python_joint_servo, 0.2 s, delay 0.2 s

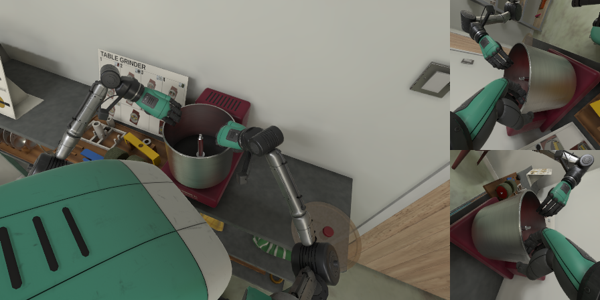R joints 64 21 -40 110 60 -85 -37, 506 21 251, 51 2 -86, -1 100 1, 25, tips 16 27 124, 21 67 125, 4 67 125, -13 68 122, -27 70 109. L joints 45 51 -5 109 89 -92 -70, 505 259 256, 52 -1 -86, 6 100 2, 26, tips 16 -27 124, 21 -68 126, 4 -68 125, -12 -68 121, -28 -69 109. Torso joints 236. Base. Camera 46 -125 833, 59 21 -78, 43 -90 8
right.servo_j([1.123, 0.367, -0.699, 1.927, 1.042, -1.478, -0.646])
right.gripper.move(0.025)
right.move_thumb(0.016, 0.027, 0.124)
right.move_index(0.021, 0.067, 0.125)
right.move_middle(0.004, 0.067, 0.125)
right.move_ring(-0.013, 0.068, 0.122)
right.move_little(-0.027, 0.070, 0.109)
left.servo_j([0.779, 0.882, -0.096, 1.900, 1.555, -1.601, -1.226])
left.gripper.move(0.026)
left.move_thumb(0.016, -0.027, 0.124)
left.move_index(0.021, -0.068, 0.126)
left.move_middle(0.004, -0.068, 0.125)
left.move_ring(-0.012, -0.068, 0.121)
left.move_little(-0.028, -0.069, 0.109)
torso.move(0.236)
base.move(0.000, 0.000, 0.000)

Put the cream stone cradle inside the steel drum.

right.servo_j([1.262, 0.315, -0.658, 1.865, 1.109, -1.573, -0.614])
right.gripper.move(0.026)
right.move_thumb(0.015, 0.026, 0.124)
right.move_index(0.022, 0.067, 0.125)
right.move_middle(0.004, 0.068, 0.125)
right.move_little(-0.027, 0.071, 0.109)
left.servo_j([0.991, 0.866, -0.153, 1.835, 1.593, -1.701, -1.153])
left.move_thumb(0.015, -0.027, 0.124)
left.move_middle(0.005, -0.068, 0.125)
